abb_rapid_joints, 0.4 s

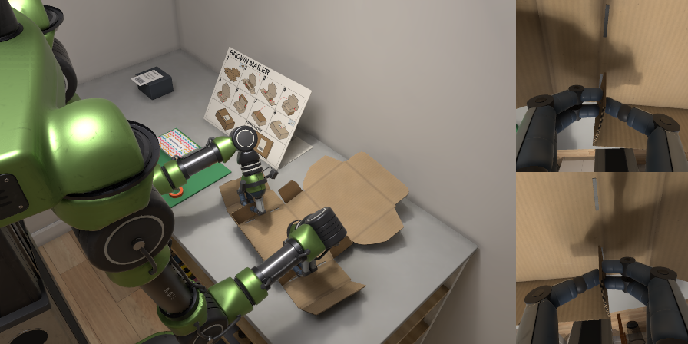R joints -3 7 97 40 -100 104, 491 -130 853, -6 -1 -100, -3 -100 1, 0, tips 0 -7 128, 12 7 131, -12 8 130. L joints -6 8 95 40 -100 104, 497 110 853, -6 1 -100, -3 -100 -1, 0, tips 0 7 127, 12 -7 130, -12 -9 130. Torso joints 661. Base. Camera 28 -652 1839, 40 62 -68, 84 -54 0
T_ROB_R: MoveAbsJ [-3.1,6.6,96.8,40.2,-100.1,104.4], vmax, fine, tool0;
T_ROB_R: g_MoveTo 0.0;
T_ROB_R: Set_thumb [0.0,-6.7,127.8];
T_ROB_R: Set_index [11.5,7.2,130.5];
T_ROB_R: Set_middle [-11.5,8.4,129.9];
T_ROB_L: MoveAbsJ [-5.6,8.3,94.7,40.4,-100.4,103.5], vmax, fine, tool0;
T_ROB_L: g_MoveTo 0.0;
T_ROB_L: Set_thumb [0.0,6.9,127.4];
T_ROB_L: Set_index [11.5,-7.0,130.2];
T_ROB_L: Set_middle [-11.5,-9.0,129.8];
Set_torso [660.7];
Set_base [0.0,0.0,0.0];

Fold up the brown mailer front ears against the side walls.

T_ROB_R: MoveAbsJ [-2.7,10.7,88.0,40.7,-98.3,103.0], vmax, fine, tool0;
T_ROB_R: Set_thumb [0.0,10.4,115.6];
T_ROB_R: Set_index [11.5,-8.7,120.0];
T_ROB_R: Set_middle [-11.5,-8.9,118.5];
T_ROB_L: MoveAbsJ [-5.3,12.4,85.5,40.9,-98.4,101.6], vmax, fine, tool0;
T_ROB_L: Set_thumb [0.0,-9.9,114.7];
T_ROB_L: Set_index [11.5,7.3,120.0];
T_ROB_L: Set_middle [-11.5,8.0,118.0];
Set_base [-0.1,0.0,0.0];
